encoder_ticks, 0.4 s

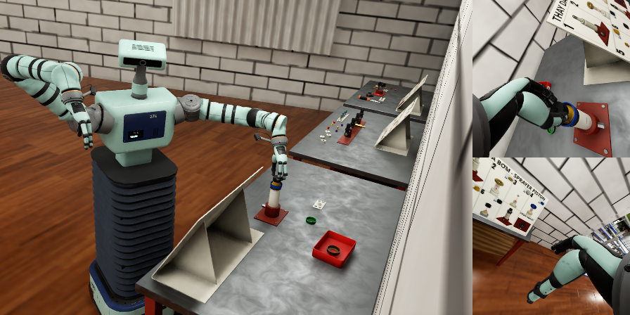R joints 26 134 2 113 140 -70 49, 421 -337 352, 0 0 -100, 100 0 0, 81, tips 13 -10 103, 18 89 104, 3 90 105. L joints 69 69 -40 85 101 -82 35, 616 321 180, 0 0 -100, -96 29 0, 27, tips 20 -19 104, 18 -59 105, 2 -59 105. Torso joints 231. Base. Camera 1616 -657 850, -72 56 -40, 57 81 10
2348,3576,2076,3330,3642,1257,2607,81,13,-10,103,18,89,104,3,90,105,2830,2837,1588,3015,3196,1120,2449,27,20,-19,104,18,-59,105,2,-59,105,231,0,0,2048

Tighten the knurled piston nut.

2349,3576,2075,3331,3642,1257,2607,81,13,-10,103,18,89,104,3,90,105,2896,2881,1593,3046,3278,1035,2502,62,14,1,104,18,-79,105,3,-78,105,231,0,0,2048
